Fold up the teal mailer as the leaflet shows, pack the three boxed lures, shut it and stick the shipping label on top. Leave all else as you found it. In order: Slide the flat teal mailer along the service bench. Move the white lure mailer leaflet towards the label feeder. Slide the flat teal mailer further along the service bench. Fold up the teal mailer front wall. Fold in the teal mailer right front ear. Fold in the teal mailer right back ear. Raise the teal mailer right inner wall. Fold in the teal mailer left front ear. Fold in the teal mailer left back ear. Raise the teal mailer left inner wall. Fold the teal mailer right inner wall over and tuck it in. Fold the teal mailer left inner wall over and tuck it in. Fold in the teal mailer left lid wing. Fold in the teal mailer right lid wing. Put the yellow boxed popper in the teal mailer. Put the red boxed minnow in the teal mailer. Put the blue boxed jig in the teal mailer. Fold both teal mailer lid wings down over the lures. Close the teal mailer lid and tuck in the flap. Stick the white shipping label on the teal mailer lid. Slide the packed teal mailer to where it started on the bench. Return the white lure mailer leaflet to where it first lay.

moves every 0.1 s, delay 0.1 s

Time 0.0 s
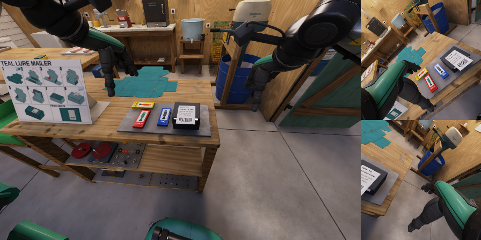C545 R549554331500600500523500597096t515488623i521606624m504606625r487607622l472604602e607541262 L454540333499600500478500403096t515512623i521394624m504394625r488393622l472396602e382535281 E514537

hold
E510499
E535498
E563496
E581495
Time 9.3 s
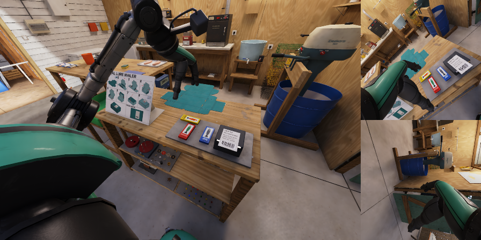C539 R709605276567574499509493599096t515488623i523606624m506606625r490540567l478539559e613554200 L499542347499600501443500418096t515512623i523394624m506394625r490460566l479461560e417546327 E536535

B511523515
B515530520
B518537525
B521544529
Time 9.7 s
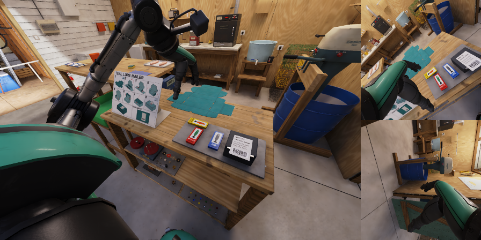C539 R709605276567574499509493599096t515488623i523606624m506606625r490540567l478539559e614554197 L499543347499600501443500418096t515512623i523394624m506394625r490460566l479461560e419546325 E536535

B523550533
B525555537
B527559540
B529562542
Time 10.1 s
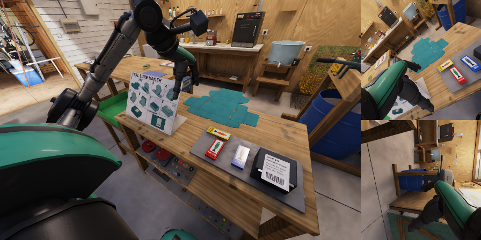C539 R709605276567574499509494599096t515488623i523606624m506606625r490540567l478539559e614554195 L499543347499600501443500418096t515512623i523394624m506394625r490460566l479461560e420546325 E536535

B530565543
B531566544
B531566544
B530565543
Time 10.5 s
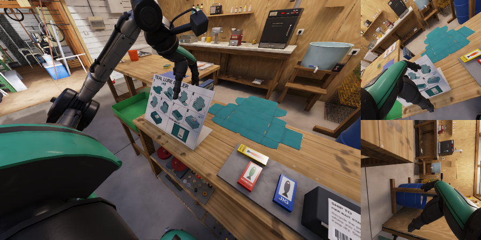C539 R709605276567574499509494599096t515488623i523606624m506606625r490540567l478539559e615554194 L499543347499600500443500418096t515512623i523394624m506394625r490460566l479461560e421546324 E536535

B529563541
B528560540
B526556538
B523551534
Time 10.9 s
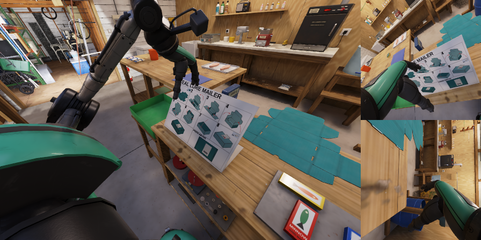C539 R709605276567574499509494599096t515488623i523606624m506606625r490540567l478539559e615554194 L499543347500600500443500418096t515512623i523394624m506394625r490460566l479461560e421546324 E536535

B521545530
B519538525
B515531521
B511523516
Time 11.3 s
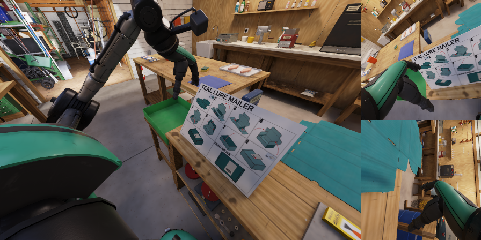C539 R709605276567574498509494599096t515488623i523606624m506606625r490540567l478539559e614554199 L499543347500600500443500418096t515512623i523394624m506394625r490460566l479461560e418546325 E536535

B508515510
B504507505
hold
hold
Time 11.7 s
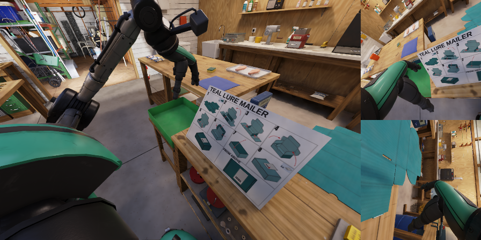C539 R709605276567574499509494599096t515488623i523606624m506606625r490540567l478539559e614554199 L499543347500600500443500418096t515512623i523394624m506394625r490460566l479461560e418546325 E536535

hold
hold
hold
E495501
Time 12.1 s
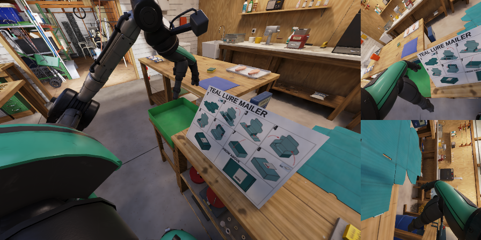C539 R709605276567574499509494599096t515488623i523606624m506606625r490540567l478539559e613554199 L499543347499600501443500418096t515512623i523394624m506394625r490460566l479461560e418546326 E536535

E476502
E444505
E409508
E381510
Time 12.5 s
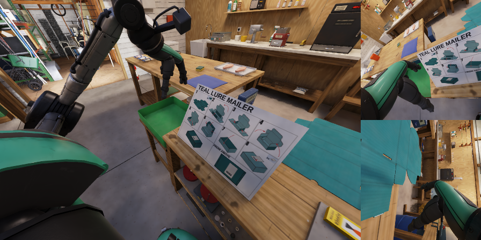C540 R701605303567574507496494600096t515488623i523606624m506606625r490540567l478539559e616554215 L484542346499600500454500411096t515512623i523394624m506394625r490460566l479461560e406546316 E528536

E364512
E363512
E377510
E405508
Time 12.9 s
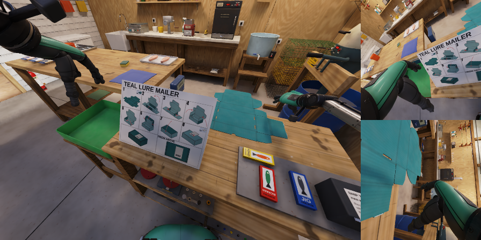C543 R634604399553574541444494583096t515488623i523606624m506606625r490540567l478539559e608553280 L426541323499600500507500400096t515512623i523394624m506394625r490460566l479461560e376545256 E497539

E441505
hold
hold
hold
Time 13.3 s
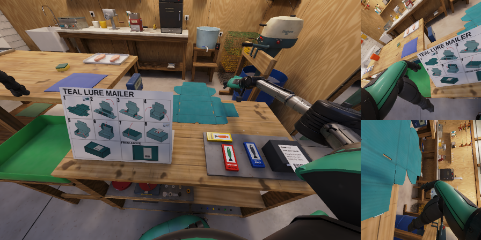C544 R585604429540574554425494565096t515488623i523606624m506606625r490540567l478539559e591553307 L404541301499600500533500406096t515512623i523394624m506394625r490460566l479461560e373545223 E481540

hold
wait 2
R501513496499501500500t500503501i500495501m500497500
R502526492499503499500t500505501m500495500
R502533489499504499500m500495500
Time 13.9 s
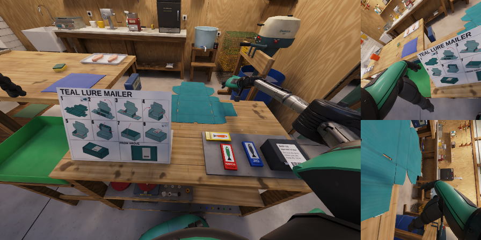C544 R584605429540574553425494566096t515488623i523604625m506606625r490540567l478539559e591553307 L404541301499600500533500406096t515512623i523394624m506394625r490460566l479461560e373545223 E481540

R502530490499503499500t500504501i500497500r500500499
R502525494499502500500t500501500i501500500
R500519498
R499512500i500501500
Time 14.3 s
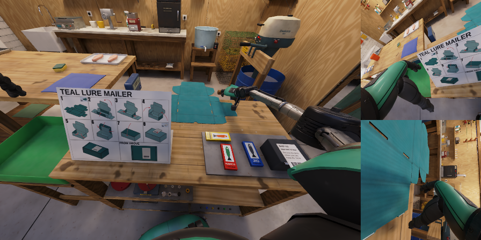C544 R585618425544575550428496569091t515494624i523599625m506601625r490540566l478539559e590557306 L404541301499600500533500406096t515512623i523394624m506394625r490460566l479461560e373545223 E481540

R499509500
R500508500
R500507499
R500504499
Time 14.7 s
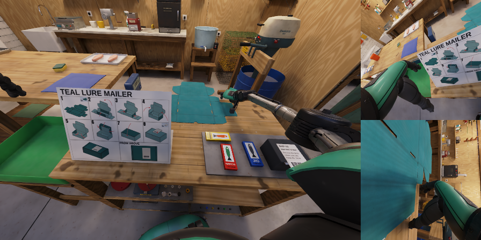C544 R585623425544575550428496569092t515493624i524600625m506601625r490540566l478539559e588559307 L404541301499600500533500406096t515512623i523394624m506394625r490460566l479461560e373545223 E481540

hold
Ri501500500
Rt503500501
R500502500
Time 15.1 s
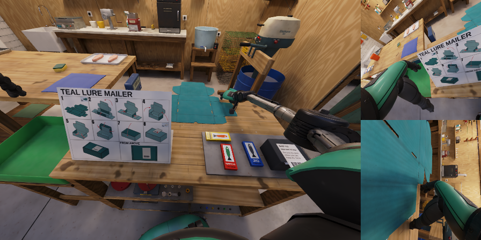C544 R585623425544575550428496569092t513493624i523601625m506601625r490540566l478539559e588559307 L404541301499600500533500406096t515512623i523394624m506394625r490460566l479461560e374545223 E481540

R495502500t504500500
R489503499500500500500t504500500i502499500
R482503499
R478503500t505502501i502500500
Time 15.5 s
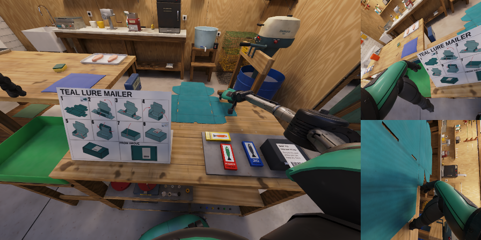C544 R582623425544574550428496569093t513492624i523599625m506601625r490540566l478539559e588560307 L404541301499600500533500406096t515512623i523394624m506394625r490460566l479461560e373545223 E481540

R475503501i502501500
R473503501i502502500
R465503501t506503501
R457503501i503502500
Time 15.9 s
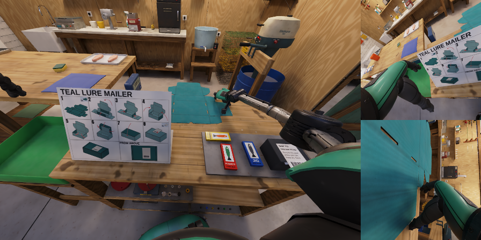C544 R573623426544574550428496569093t513492624i523599626m506601625r490540566l478539559e586561308 L404541301499600500533500406096t515512623i523394624m506394625r490460566l479461560e373545223 E481540

R453503502t506504501e482505508
R452503502
R451503502t507504501
R451503502
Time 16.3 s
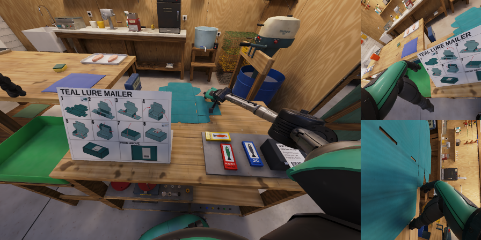C544 R554623427544574550428496569093t514493624i524600626m506601625r490540566l478539559e579562311 L404541301499600500533500406096t515512623i523394624m506394625r490460566l479461560e373545223 E481540

R452503502
R452503501500501500500t507504501
R451503501
R453503502500500500500i502501499
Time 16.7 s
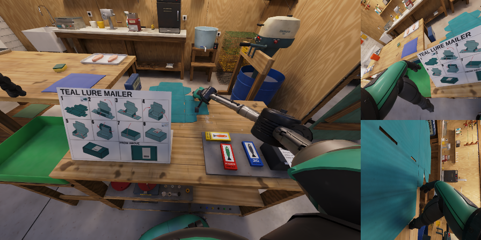C544 R535623427545574550429496570092t514493624i524600626m506601625r490540566l478539559e568565314 L404541301499600500533500406096t515512623i523394624m506394625r490460566l479461560e373545223 E481540

R461503502
R470503501i502502499
R475503501
R477503500
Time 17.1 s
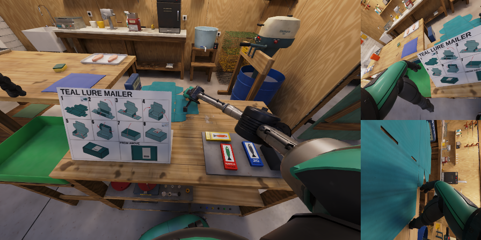C544 R521623428545574550428496570092t515493624i524600625m506601625r490540566l478539559e556565316 L404541301499600500533500406096t515512623i523394624m506394625r490460566l479461560e373545223 E481540

R484503500t507504501
R493502500
R501497500
R505490500t507503501i501501500
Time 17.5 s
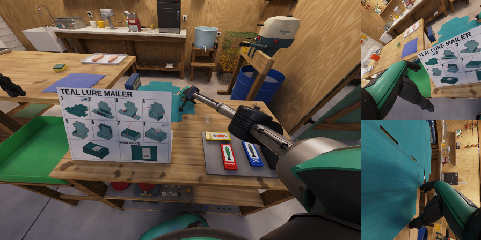C544 R516622428545574550428496570091t517495625i525601625m506601625r490540566l478539559e551565316 L404541301499600500533500406096t515512623i523394624m506394625r490460566l479461560e374545223 E481540

R508475500
R509464500t499499500i498499501e523487503
R506473500t495497500
R503490500t494497499
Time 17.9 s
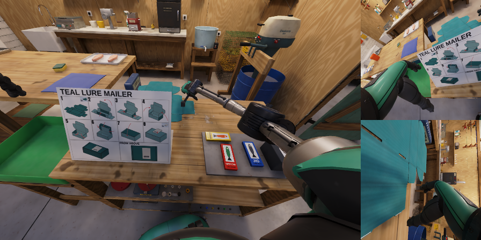C544 R519612428544574550428496570091t519495625i524601625m506601625r490540566l478539559e559561317 L404541301499600500533500406096t515512623i523394624m506394625r490460566l479461560e373545223 E481540

Ri500499500
hold
R500499499499501501500t499503500i500498500m500497500 L499501501500500499500t500497501i500506501m500503500
R498492493495503505500t500508500i500493500m500492500 L492508507500498493500t500492501i500511501m500508500
